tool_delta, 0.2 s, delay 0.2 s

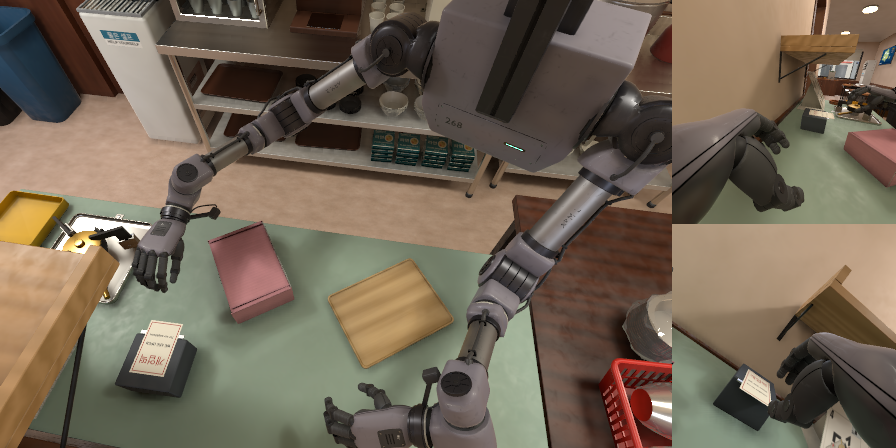R -380 746 343, -11 74 -66, -11 -67 -74, 32, tips 15 24 125, 23 71 125, 5 70 125, -13 70 122, -33 71 109. L 21 745 107, -45 72 52, 86 20 47, 56, tips 15 -11 125, 24 -82 126, 5 -82 125, -14 -82 122, -36 -83 109. Base. Camera 885, 0 83 56, 100 0 0

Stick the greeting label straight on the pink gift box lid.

R500498520500500500501t500501500i500500500m500500500r500500499l500500500 L500500499500500500501t500500500i500499500m500501500r500500500l500500500 B500500500
